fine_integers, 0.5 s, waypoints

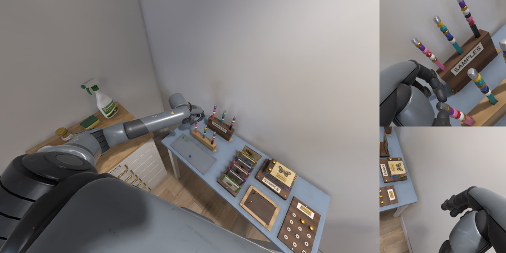R 254 -681 1362, -26 -12 -96, 93 24 -28, 96, tips 17 -13 122, 29 106 123, 6 107 125, -18 107 121. L 592 177 956, 0 1 -100, -87 48 1, 5, tips 18 -31 108, 25 -60 109, 6 -45 63, -13 -42 57. Base. Head 22 53. Camera 119 28 1560, 56 22 -80, 37 -93 0
25383,-68089,136163,-18245,-23633,3794,9600,1685,-1273,12193,2906,10599,12348,560,10703,12460,-1797,10682,12107,59183,17738,95553,-15922,27035,141,507,1783,-3073,10751,2509,-5971,10945,560,-4489,6330,-1349,-4216,5696,0,0,0,3813,9226

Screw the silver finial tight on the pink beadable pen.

25365,-68171,136078,-18273,-23675,3727,9600,1682,-1267,12195,2905,10594,12350,560,10697,12462,-1797,10676,12109,59296,17782,95736,-20128,23976,111,1021,1783,-2773,10751,2603,-6509,10937,560,-4328,7473,-1334,-4019,6577,7,5,-2,3682,9224
